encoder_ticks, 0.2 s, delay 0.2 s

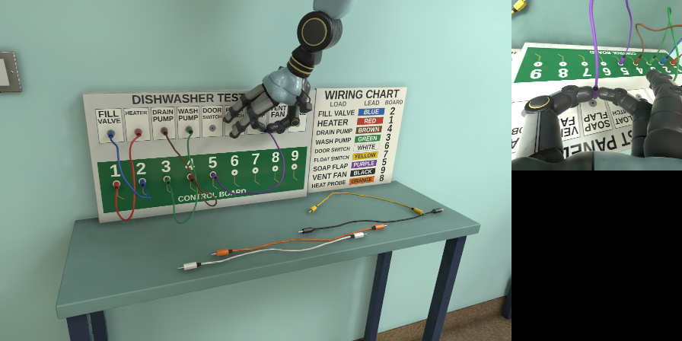R joints 11 41 10 114 -27 -4 -51, 784 9 237, 48 11 -87, 22 95 24, 5, tips 0 -17 158, 30 93 177, 0 11 161, -30 93 177. Torso joints 704. Camera 118 626 450, 70 -62 -34, -66 -75 3
2169,2514,2167,3350,1739,2006,1470,5,0,-17,158,30,93,177,0,11,161,-30,93,177,704

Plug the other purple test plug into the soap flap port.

2190,2525,2186,3326,1730,2024,1467,0,0,-9,153,30,94,176,0,-3,154,-30,94,176,704
